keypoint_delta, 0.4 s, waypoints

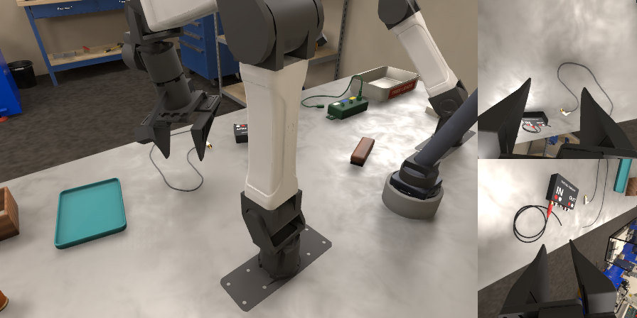R 101 298 885, -53 74 -41, -54 -67 -51, 35. L -123 328 516, 17 98 12, -93 12 34, 75. Camera 437, -2 56 83, 100 4 0

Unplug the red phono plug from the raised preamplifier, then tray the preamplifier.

R488501499488491492493485495 L523500590538495533498499467
